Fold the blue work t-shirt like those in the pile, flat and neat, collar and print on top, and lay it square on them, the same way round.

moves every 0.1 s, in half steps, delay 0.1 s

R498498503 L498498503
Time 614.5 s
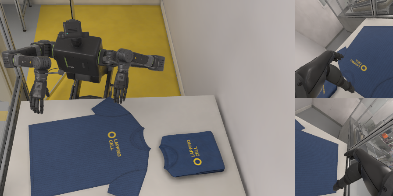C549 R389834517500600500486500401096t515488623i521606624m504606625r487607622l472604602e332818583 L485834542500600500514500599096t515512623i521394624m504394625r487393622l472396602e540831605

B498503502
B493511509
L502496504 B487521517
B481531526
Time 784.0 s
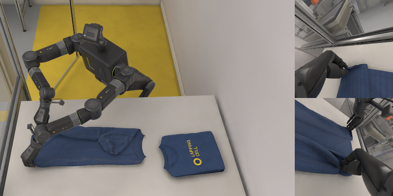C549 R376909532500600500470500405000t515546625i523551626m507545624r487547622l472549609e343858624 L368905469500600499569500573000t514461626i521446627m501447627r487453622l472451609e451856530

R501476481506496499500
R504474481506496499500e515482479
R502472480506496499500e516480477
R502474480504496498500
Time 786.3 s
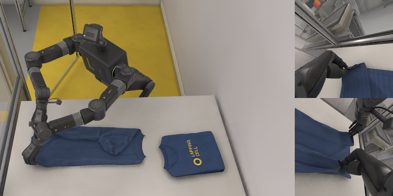C549 R378897524501600508480508402000t515546625i523551626m507545624r487547622l472549609e349851616 L371898469499600498569502572000t514461626i521446627m501447627r487453622l472451609e458852526

R520472510498490499500 L531446505496500505500
R525468510497490500500 L538444505495502506500
R529464511497490500500 L544440507494504505500
R536460511497490500500 L550440506494504505500e563474484
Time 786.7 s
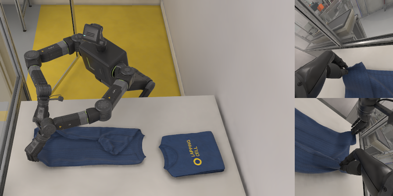C549 R381892525501600506486506401000t515546625i523551626m507545624r487547622l472549609e349850617 L377889469495600496570506572000t514461626i521446627m501447627r487453622l472451609e468848522

R542456511496490499500 L553440509494502508500e571474487
R545454513496490499500 L556442508494502508500
R548454512496490499500 L557442509494504505500
R549456514497490500500 L559442508494504505500
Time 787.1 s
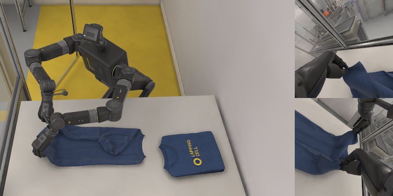C549 R389884527500600504492504400000t515546625i523551626m507545624r487547622l472549609e349846617 L387878470490599491570513570000t514461626i521446627m501447627r487453622l472451609e483843519

R549456514497490500500e514472491 L561446507494502505500
R551456512496490499500 L561446507494502508500
R551456512496490499500 L561450507494504508500
R551458512496492499500 L561450507494504505500
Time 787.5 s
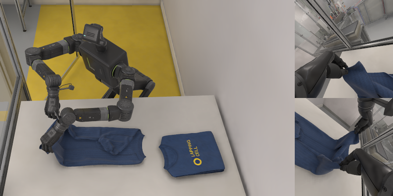C549 R399876528500600501499501400000t515546625i523551626m507545624r487547622l472549609e352841615 L399867471486598487571519568000t514461626i521446627m501447627r487453622l472451609e497840518

R553460512497492500500 L563452509494502505500
R553460512497492500500 L563452509495502506500e563494511
R556460511496490499500 L566454508495502506500e562494513
R556460511497490498500 L567456509494504505500
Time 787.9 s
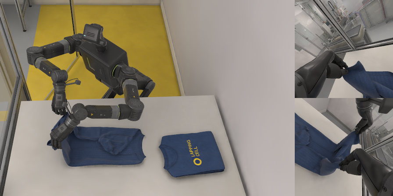C549 R410868530500600499505499400000t515546625i523551626m507545624r487547622l472549609e356836612 L412858472480597483571526565000t514461626i521446627m501447627r487453622l472451609e510840520

R558462512497492498500 L567458509494504505500
R559462511496492499500 L567458509495502506500
R559464511497492500500 L567462509496502505500
R556466508497492500500 L563464509496502505500
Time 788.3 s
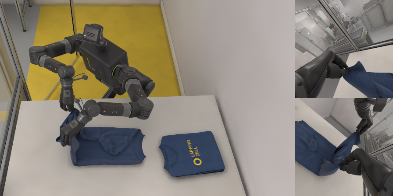C549 R421861532501600496511496401000t515546625i523551626m507545624r487547622l472549609e361832610 L425850473476595480571532563000t514461626i521446627m501447627r487453622l472451609e523840523

R549470508498492499500e531474488 L556468508496502505500
R544474507497494498500e525468493 L550474506495502504500
R535478506496496499500e523462502 L541478508496502502500
R531484508497496500500e524458505 L535482506
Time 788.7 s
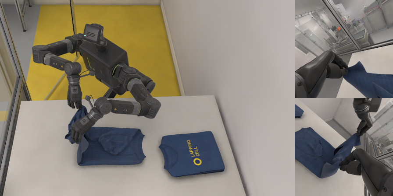C549 R432855533501600495516495401000t515546625i523551626m507545624r487547622l472549609e366827608 L437844474472593477571536561000t514461626i521446627m501447627r487453622l472451609e532842527

R523486506e519468504 L526486504499500502500
R516488505e514476505 L519490504
L509492504
R503494502498498499500
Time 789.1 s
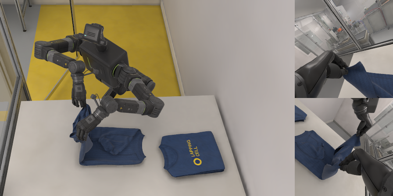C549 R437853533501600494517494402000t515546625i523551626m507545624r487547622l472549609e370820609 L442842474471593476571537560000t514461626i521446627m501447627r487453622l472451609e536843529

hold
R499498504
hold
L502496504499502502500
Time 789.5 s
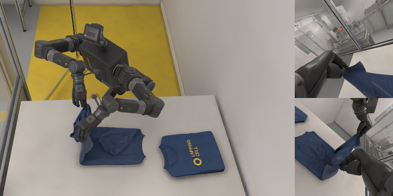C549 R437852533501600493518493402000t515546625i523551626m507545624r487547622l472549609e370820609 L443841474471593476571537560000t514461626i521446627m501447627r487453622l472451609e536843529

hold
R498498503 L500498503
hold
hold
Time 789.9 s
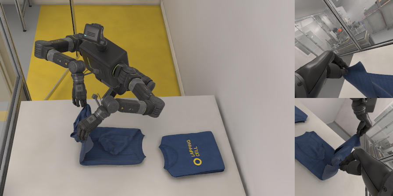C549 R437852533501600493518493402000t515546625i523551626m507545624r487547622l472549609e370820609 L443841474471593476571538560000t514461626i521446627m501447627r487453622l472451609e537843529

hold
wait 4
L498496503
R496496505 L495496504 B500500501
R496496505500502500500 L492496504 B500500503
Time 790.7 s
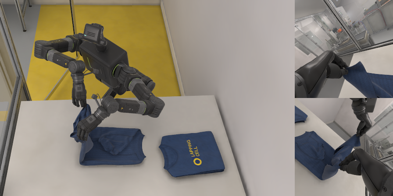C549 R437853533501600493518493402000t515546625i523551626m507545624r487547622l472549609e370820609 L443841474471593476571538559000t514461626i521446627m501447627r487453622l472451609e536843529

R494498505 L492496504 B500499504
R494498505500502500500 L489496505500502500500 B500499505
R489498505500502500500 L486498505 B501499506
R489498505500504500500 L482498504500504500500 B501499507
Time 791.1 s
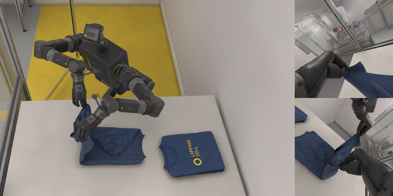C549 R437852533501600493518493402000t515546625i523551626m507545624r487547622l472549609e369820609 L443841474471593476571538560000t514461626i521446627m501447627r487453622l472451609e536843529

R489498505500504500500 L480498503500504500500 B500499509
R488498506500504500500 L476496505500504500500 B500499510
R487496508500504500500 L477494508497504500500 B501498511
R483498507500504500500 L473496507497506500500 B501498511
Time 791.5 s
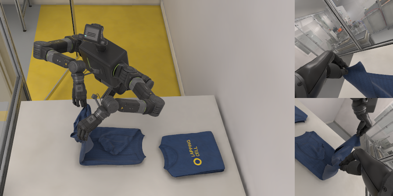C549 R438852533501600494518493402000t515546625i523551626m507545624r487547622l472549609e369820607 L443841474471593476571537560000t514461626i521446627m501447627r487453622l472451609e537842530

R478498506500506500500 L466498505500506500500 B501498512
R478498506500506500500 L466498505500506500500 B501498513
R480496508500506500500 L466496505500506500500 B501498515
R479498509500506500500 L465496507500508500500 B501498516
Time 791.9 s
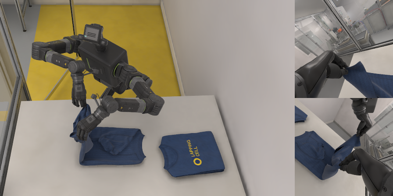C549 R437853533501600494518494402000t515546625i523551626m507545624r487547622l472549609e367820605 L442841474471593476571538560000t514461626i521446627m501447627r487453622l472451609e536841531

R477498508500508500500 L463496507500508500500 B501497517
R474498508500508500500 L459498505500508500500 B501497517
R473496510500508500500 L455498507500508500500e475492487 B501497518
R473496510500508500500 L455498507499508502500e475490487 B501497519
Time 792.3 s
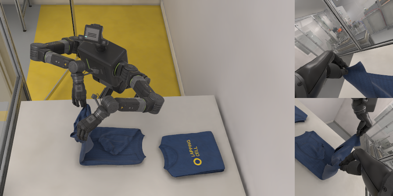C549 R437853533501600494518494402000t515546625i523551626m507545624r487547622l472549609e365820603 L443841474471593477571537560000t514461626i521446627m501447627r487453622l472451609e536840533

R473498510500508500500 L455496507497508500500e472492487 B501497520
R471498509500510500500 L454496509498510499500e469494485 B501497520
R470498508499510502500e485494514 L450496508500510500500e467492484 B501497521
R469496509499510502500e484492515 L448496507500510500500 B501497522
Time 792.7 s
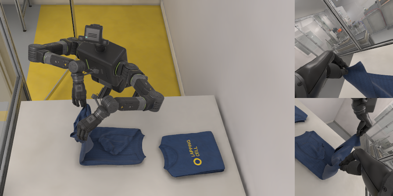C549 R437853533501600494518494402000t515546625i523551626m507545624r487547622l472549609e363819600 L443841474471593476571537559000t514461626i521446627m501447627r487453622l472451609e536838535

R467496511500508500500e484492515 L447496508500510500500 B501497522
R467498511500510500500e482496514 L447498508500510500500 B501497522
R466498510500510500500 L444498509499510502500 B502496523
R466498510500510500500 L444496509499510502500 B502496523
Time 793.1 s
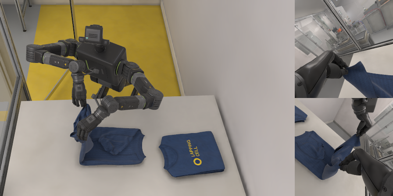C549 R437853533501600493518493402000t515546625i523551626m507545624r487547622l472549609e362818597 L443841474471593477571537560000t514461626i521446627m501447627r487453622l472451609e535837538

R464498509500510500500 L443496508500510500500 B501496524
R465498511500510500500 L444496509500510500500 B501497524
R466496513500510500500 L445496512500512500500 B502497524
R466496510500512500500 L443498511499512502500 B502496524
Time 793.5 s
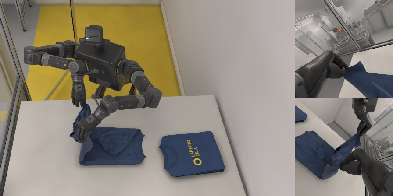C549 R437852534501600494518493402000t515546625i523551626m507545624r487547622l472549609e359818592 L442841474471593476571538560000t514461626i521446627m501447627r487453622l472451609e533836540

R464498509500512500500 L441500507500510500500e456490486 B501496525
R462498512500512500500 L440496508498510499500 B501496525
R463496513500510500500 L440494511497512500500 B502496525
R465500511500510500500 L441500509500512500500 B502496524
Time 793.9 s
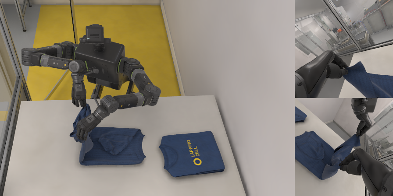C549 R437852534501600493517493402000t515546625i523551626m507545624r487547622l472549609e357816588 L442841475471593476571538559000t514461626i521446627m501447627r487453622l472451609e531834543

R464500509500510500500 L442500505500510500500 B501497525
R466498510500512500500 L443496508500510500500 B501497525
R466496513500512500500 L445496512499510502500 B502496524
R465496511500510500500 L443496511499512502500 B502496524
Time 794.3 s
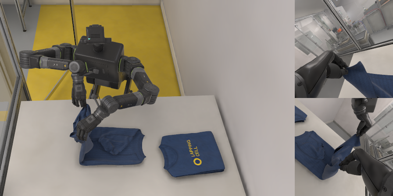C549 R437853533501600493517493402000t515546625i523551626m507545624r487547622l472549609e356817583 L442841474471593476571537560000t514461626i521446627m501447627r487453622l472451609e529835546

R464498509500510500500 L441498507500510500500 B501497523
R466498510500510500500 L444498506500510500500e457490488 B501497523
R467496511500510500500e481498516 L449496510498510499500e461492489 B501496523
R469498509500510500500 L450496508498510499500e459500488 B501496522
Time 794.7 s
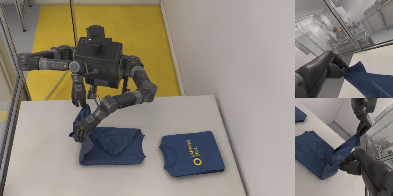C549 R437853534501600493517493402000t515546625i523551626m507545624r487547622l472549609e355817579 L442841474471593477571537559000t514461626i521446627m501447627r487453622l472451609e527834549

R469496509500510500500 L447494508499510502500e459502488 B502497521
R469498509502508501500 L450496508499510502500 B502497521
R471498509502508501500 L454498506500508500500 B501497520
R473500510500508500500 L455498507500508500500 B501497520
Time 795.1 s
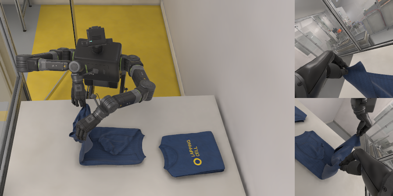C549 R436852533501600494517494402000t515546625i523551626m507545624r487547622l472549609e354817575 L442841474470593476571538559000t514461626i521446627m501447627r487453622l472451609e524834551

R473496510500510500500 L454496509500508500500 B501497519
R475498507499508502500 L458498507500508500500 B501497518
R475498507500508500500 L458500507500508500500 B501497517
R478498506500506500500 L463498507499508502500 B501498516
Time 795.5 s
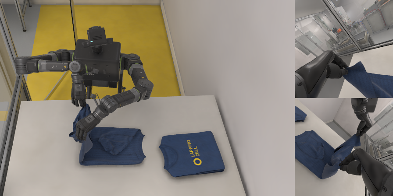C549 R436853534501600494517494402000t515546625i523551626m507545624r487547622l472549609e353817571 L441841474471593477571537559000t514461626i521446627m501447627r487453622l472451609e521834553

R478498506500506500500 L464498506499508502500 B501498516
R480498508500506500500 L468496507500506500500 B501498515
R480496508500506500500 L469498505500506500500 B501498514
R483496507500506500500 L471496506498506499500 B501498512
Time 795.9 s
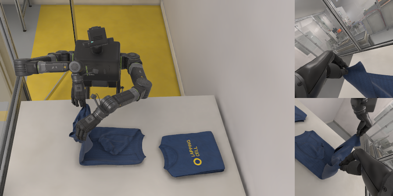C549 R436853534501600494517494402000t515546625i523551626m507545624r487547622l472549609e353818568 L441841474471593477571538559000t514461626i521446627m501447627r487453622l472451609e519834555

R485498507500506500500 L474498506e475494494 B501498511
R486498505 L476496505500504500500e478492499 B500498511
R486498505499504502500 L479498505500504500500 B500499510
R489498505499504502500 L481498506499504502500 B501499508
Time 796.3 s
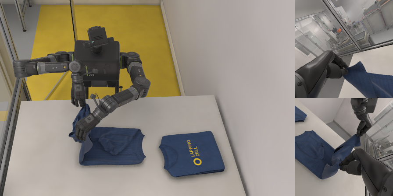C549 R436852534501600494517494402000t515546625i523551626m507545624r487547622l472549609e352818565 L441841474471593477571537559000t514461626i521446627m501447627r487453622l472451609e517833557

R492498504500504500500 L484498505499504502500 B501499507
R493500503 L486498502500504500500 B500499506
R494498505500502500500 L490498503 B500499505
R495496506 L492496504 B500499504
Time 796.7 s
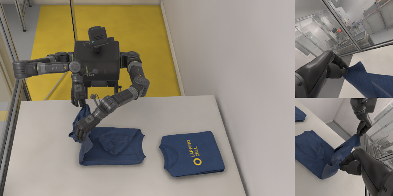C549 R436853533501600494517494402000t515546625i523551626m507545624r487547622l472549609e353818564 L441841474471593477572538559000t514461626i521446627m501447627r487453622l472451609e516834557

R498496503 L495496504 B500500503
R499498502
L500498503
hold
